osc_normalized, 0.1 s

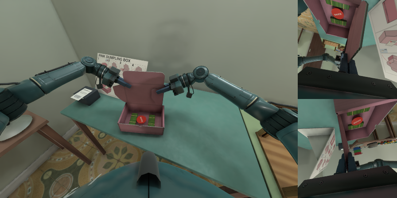R 534 -54 188, 8 86 -50, -100 8 -2, 7. L 553 104 211, -9 -86 -50, 99 -10 1, 2. Base. Head 0 42. Camera 112 0 510, 74 0 -67, 0 -100 0

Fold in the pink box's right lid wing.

[0.006, 0.002, 0.000, 0.000, 0.000, 0.000, 1.00, 0.000, 0.000, 0.000, 0.000, 0.000, 0.000, 1.00, 0.000, 0.000, 0.000, 0.000, 0.000]
